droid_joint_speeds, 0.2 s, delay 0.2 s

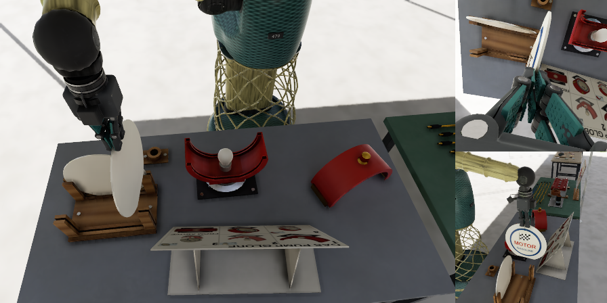R joints 152 33 10 75 -34 -80 8, 787 -515 402, 0 0 -100, 14 99 0, 4. Torso joints 528. Camera 1211 -341 913, -57 9 -82, 14 99 1

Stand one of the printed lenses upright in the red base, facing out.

[0.01, 0.05, 0.14, 0.10, -0.07, -0.04, -0.54, 1.00, 0.000]
